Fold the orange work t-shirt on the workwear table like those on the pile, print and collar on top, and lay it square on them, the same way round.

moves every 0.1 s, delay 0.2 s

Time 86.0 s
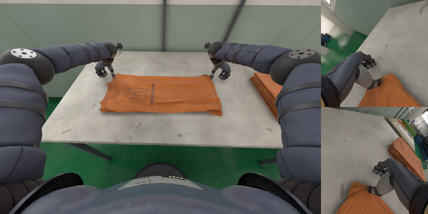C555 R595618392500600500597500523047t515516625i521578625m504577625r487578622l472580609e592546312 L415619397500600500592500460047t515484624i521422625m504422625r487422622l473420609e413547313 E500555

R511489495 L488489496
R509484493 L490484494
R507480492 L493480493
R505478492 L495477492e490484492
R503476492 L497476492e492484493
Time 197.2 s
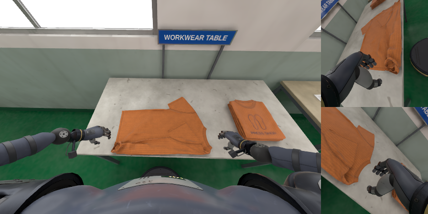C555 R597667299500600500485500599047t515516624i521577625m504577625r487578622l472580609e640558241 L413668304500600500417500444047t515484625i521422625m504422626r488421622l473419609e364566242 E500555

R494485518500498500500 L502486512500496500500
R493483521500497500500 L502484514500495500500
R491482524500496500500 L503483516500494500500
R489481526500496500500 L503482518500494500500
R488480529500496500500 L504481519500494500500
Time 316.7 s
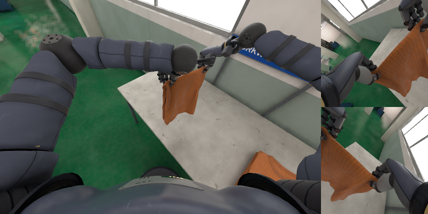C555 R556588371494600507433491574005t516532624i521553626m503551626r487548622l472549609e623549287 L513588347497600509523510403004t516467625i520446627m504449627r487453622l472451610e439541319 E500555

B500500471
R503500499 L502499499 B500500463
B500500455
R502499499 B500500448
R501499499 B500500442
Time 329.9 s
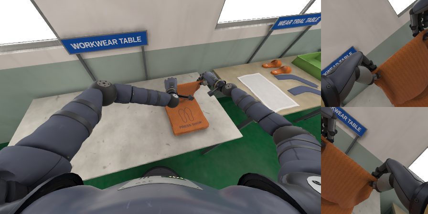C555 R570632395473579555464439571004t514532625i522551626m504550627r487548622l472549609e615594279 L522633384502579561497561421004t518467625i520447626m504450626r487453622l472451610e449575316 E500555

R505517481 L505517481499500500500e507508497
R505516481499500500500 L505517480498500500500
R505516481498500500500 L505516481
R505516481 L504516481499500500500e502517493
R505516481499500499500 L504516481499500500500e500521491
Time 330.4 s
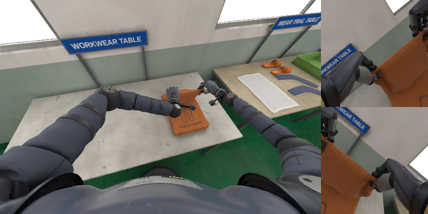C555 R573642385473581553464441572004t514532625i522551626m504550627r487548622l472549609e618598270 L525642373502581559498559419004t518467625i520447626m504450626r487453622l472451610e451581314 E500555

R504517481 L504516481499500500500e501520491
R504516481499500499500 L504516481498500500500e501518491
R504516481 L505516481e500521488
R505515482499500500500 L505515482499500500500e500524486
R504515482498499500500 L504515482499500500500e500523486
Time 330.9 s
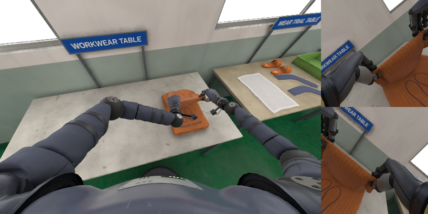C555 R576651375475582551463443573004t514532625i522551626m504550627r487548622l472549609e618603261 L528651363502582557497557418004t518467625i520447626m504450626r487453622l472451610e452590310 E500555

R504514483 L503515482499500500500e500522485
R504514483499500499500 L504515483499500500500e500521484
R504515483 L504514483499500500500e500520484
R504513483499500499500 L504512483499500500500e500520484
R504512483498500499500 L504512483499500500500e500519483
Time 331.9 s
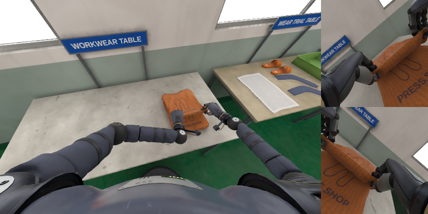C555 R580666356476585547462447575004t514532625i522551626m504550627r487548622l472549609e616610244 L532666345502585553497553415004t518467625i520447626m504450626r487453622l472451610e453613293 E500555

R503508487499500499500 L503508487499500500500e501511485
R503507488499500499500 L502508488499500500500e501509487
R503506489 L502507489499500500500e501508488
R502506491499500500500 L502505490499500500500e501507489
R501504494 L501503494
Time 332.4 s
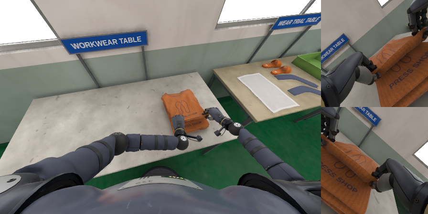C555 R582670350477586546461449577004t514532625i522551626m504550627r487548622l472549609e616611239 L534670338502586551497551414004t518467625i520447626m504450626r487453622l472451610e454620284 E500555

R501501498
hold
hold
hold
hold
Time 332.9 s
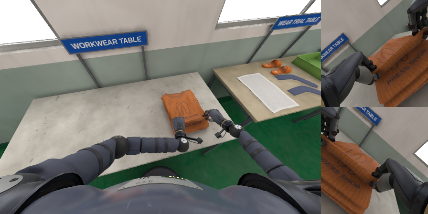C555 R582672348477586545461449577004t514532625i522551626m504550627r487548622l472549609e615611237 L534672336502586550497550414004t518467625i520447626m504450626r487453622l472451610e455621281 E500555

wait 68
R500501498 L501501498
R501502497499500499500 L501502496499501500500
R502503496 L502503495
R503503495500500500500 L502504495500500500500
R503504494 L502504494501500500500
R503505493501500500500 L502504493e503505491
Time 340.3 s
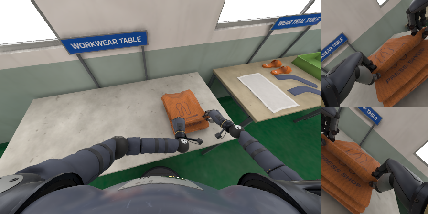C555 R583672347478587544460450577004t514531625i522551626m504550627r487548622l472549609e616611236 L535672335502587550497550413004t518467625i520447626m504450626r487453622l472451610e455622281 E500555

R503504493 L503504493501500500500e503506488
R503504493 L503504493e503506489
R503504493501500501500 L502503493
R503504493 L502503493501500500500
R503503493 L503503493
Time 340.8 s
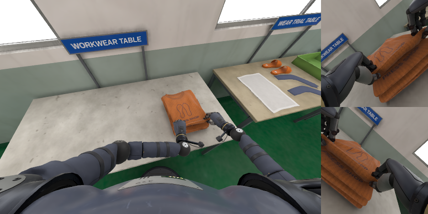C555 R584675343477586545461449577004t514531625i522551626m504550627r487548622l472549609e613613233 L537675332502586551497551414004t518467625i520447626m504450626r487453622l472451610e457624276 E500555

R503502493 L503503492
R502502493 L503502492
R503502493501500500500 L502502493501500500500
R502501494 L501501495
R502501495 L501501496
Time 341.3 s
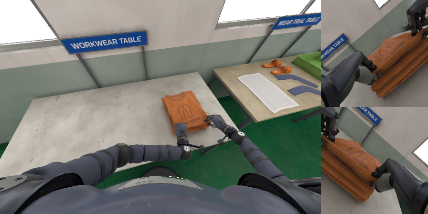C555 R586676340477586546461448576004t514531625i522551626m504550627r487548622l472549609e611615229 L538676328502585552497552415004t518467625i520447626m504450626r487453622l472451610e459625274 E500555

L501501497
hold
hold
hold
hold
hold
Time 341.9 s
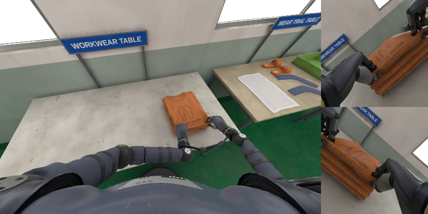C555 R586676338477585547461447576004t514531625i522551626m504550627r487548622l472549609e610615227 L539677326502585553497553415004t518467625i520447626m504450626r487453622l472451610e459626272 E500555

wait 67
Re489508497
Re480514495
Re478515495
Re478514497
Re476514498
Rt503521493m501492496e477513499 Lr500499500
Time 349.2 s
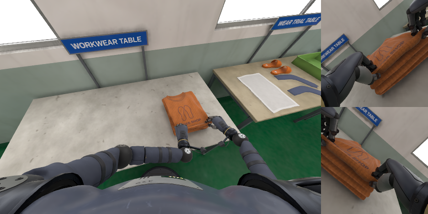C555 R586677338477585547461447576004t514531625i522551626m504550627r487548622l472549609e604620225 L539677326502585553497553415004t518467625i520447626m504450626r487453622l472451610e459626273 E500555

R500500499497500499500t502512496i499497499m500501498r499507501l498507502e488507500 L500500499497500500500t498489496i500504498m500498499r499492501l498494501
R500500499495500498500t501495499i499515501m500514500r499521502l496520502e501499500 L500499498494500500500t497506499i501485501m500486500r498476503l497481502
R500499498494500497500t501483500i499525500m500528499r499527501l500530500 L500499498493500500500t497518500i501477500m500474501r500470501l499471500
R501499498494500497500t500480500i499524499m501525499r500524499 L501499498493500500500t497521500i500479499m500473499r500480499l501477499
R500499498494500497500i500518498r502513498l502512499 L501499498493500500500i500485498m500482499r502492498
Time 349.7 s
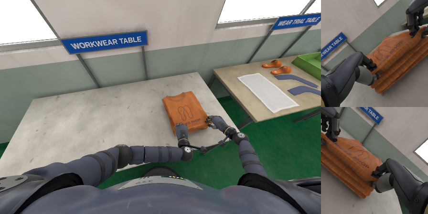C555 R587677337478588543460452578014t515530624i521559627m503559627r486561623l469562611e596625225 L539677325502588548497548412014t517469624i521439627m504442626r486438624l469439611e459626273 E500555

R500499497494500497500t500494500i500507499r501507499l502506499 L501499498493500500500t500506500m500493499r501494498l502493499
R500499497494500497500t500499500 L501499498493500500500i500497499r501495499
R500499497494500497500 L501499497494500500500
R500500496494500497500 L501500496494500501500
R501499496494500497500 L501500496493500501500
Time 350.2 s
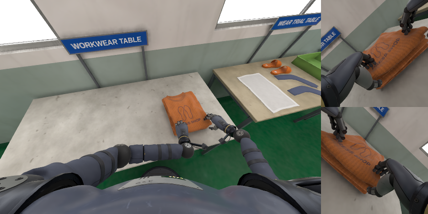C555 R587677336484593532458464583052t515513624i521580625m504580626r487581622l473583609e603620225 L539677324502593536497536407053t515487624i521419625m504419625r488420622l472418610e458625273 E500555

R500499496493500497500 L502499496493500500500
R500499496494500497500 L502499496494500500500
R501500496 L501500495496500500500
R501500494 L500500495
R501500494 L501500495
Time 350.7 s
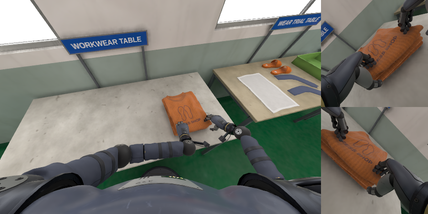C555 R587677333489597522456475586052t515513624i521580625m504580626r487581622l473583609e607617226 L540677321501597525496525403053t515487624i521419625m504419625r488419622l472418610e459625273 E500555

R501500494 L502500494
R502500494499501500500 L502500494
R502499494 L501499494
R501494496499499500500 L500494495499500500500e499499503
R501489497499499499500 L500489497498501500500
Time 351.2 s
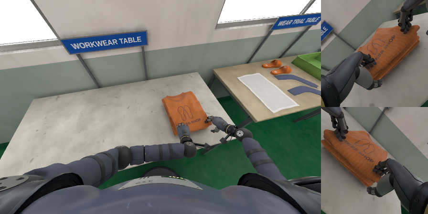C555 R588677330489597521457476587052t515513624i521580625m504580626r487581622l473583609e608616224 L541677318501597524496524403053t515487624i521419625m504419625r488419622l472418610e459626272 E500555

R501484498499499499500 L499485498498502500500
R502482498498499499500 L498482497498502500500
R503480498497498498500 L497479497497501501500
R504479498497498498500 L496478497497501501500e494495512
R506478499497498499500 L494478496497502500500e491492519
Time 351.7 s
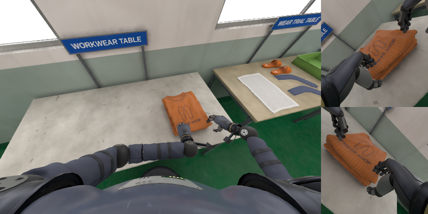C555 R589669328490598519455479587052t515513624i521580625m504580626r487581622l473583609e611613222 L540669316502598521494521402053t515487624i521419625m504419625r488419622l472418610e457626273 E500555

R508477500497498499500 L492478496497502500500e490493515
R508477500497498499500 L491477495497502500500
R509477500498498499500 L489477495497502501500e491500500
R511478500498499498500 L488478494497502501500e491501499
R512479500497499498500 L488480494497502500500
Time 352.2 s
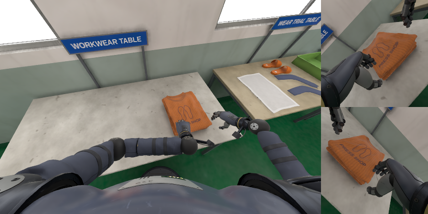C555 R593657328492599513451485586052t515513624i521580625m504580626r487581622l473583609e618607223 L536657313502599515491515402053t515487624i521419625m504419625r488419622l472418610e453623279 E500555

R512482501497498499500 L487482496497502500500
R511484502498498499500 L487483497497502501500
R510486502498499499500 L488486497497501501500
R509488501 L490489496498501500500
R506493501 L494494497
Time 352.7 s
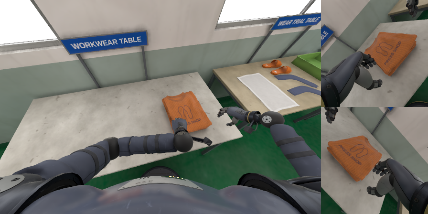C555 R600647328495600508448490585052t515513624i521580625m504580626r487581622l473583609e624600226 L530647311501600510487510401053t515487624i521419625m504419625r488419622l472418610e448623280 E500555

hold
hold
hold
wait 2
R499501500 L500500500
hold
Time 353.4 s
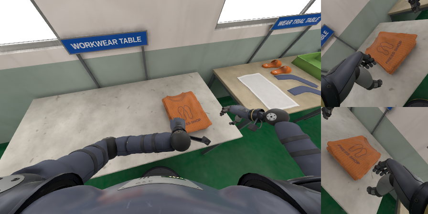C555 R602645328495600508448491585052t515513624i521580625m504580626r487581622l473583609e626598227 L527645310501600508486509401053t515487624i521419625m504419625r488419622l472418610e446623280 E500555

hold
hold
R501500497499500499500t500492500i500508500m500508500r500508500l500508500 L491501500500501500500t500508500i500492500m500492500r500492500l500491499
R502499494t500484500i500516500m500517500r500516500l500514497 L481501501499502500500t500516500i500484500m500484500r500484500l500485496
R502498493499501499500t500477499i500523499m500523500r501521500l500518494 L475501501499502500500t500523499i500477500m500477500r500480500l500482493
R501499493499502500500t500482498i500517498m500518499l500513494 L472502500499503500500t500518498i500483499m500482500r500482500l501490495e470497500
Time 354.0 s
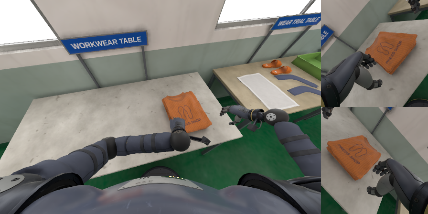C555 R602645328495600507448492585055t515512624i521582625m504582626r487583622l473585609e625598227 L526645310501600509486509401056t515489625i521418625m504418626r488417622l472415610e444623280 E500555

R502499491499502500500r500509499 L468502500499503500500e465495500
R503499490499502499500r500505499 L466502501499503501500l499494497e462494497
R504499490499502499500i500501500m500501500 L464502501499503501500l499494497e460492494
R504499490499502499500 L462503501498503500500e457489492
R504499489499502499500 L460503501498504500500e455486490
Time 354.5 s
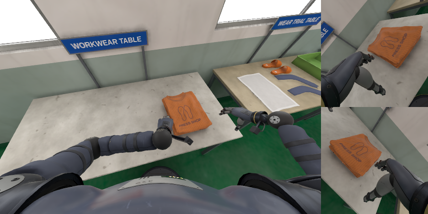C555 R603644323497600505451494587096t515488623i521605624m504606625r488605622l472604602e626596222 L510646310501600507481507402096t515512623i521394624m504394626r487393622l473400605e427621279 E500555

R504499489498502499500 L459503501499504501500e455483489
R504499489498502499500 L459503501499504501500e455480487
R504499489499502499500 L460503501499504500500e456476486
R504499489499502500500 L461502501498503500500
R504499489498502500500 L461502501498503500500
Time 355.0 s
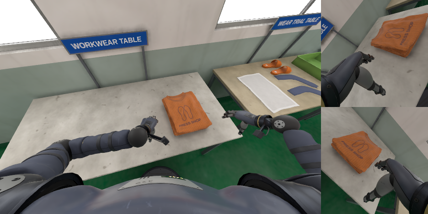C555 R606644318499600503454497589096t515488623i521606624m504606625r488607621l472604602e625595217 L489647311501600504474504404096t515512623i521394624m504394626r488393622l472396602e402613274 E500555

R504499490498502499500 L463502501499503501500
R504499491 L465503501499503501500
R503500491499501499500 L468503501499503500500
R503499491499502499500 L471502501499503500500
R503499493 L475501500499502500500
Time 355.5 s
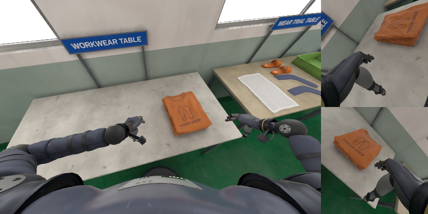C555 R608644312500600501457499590096t515488623i521606624m504606625r488607621l472604602e624594212 L468649311500600501468501405096t515512623i521394624m504394626r488393622l472396602e382598265 E500555

R502500495499501500500 L479501501499502500500
R501500497 L488501501
hold
L500500500
hold
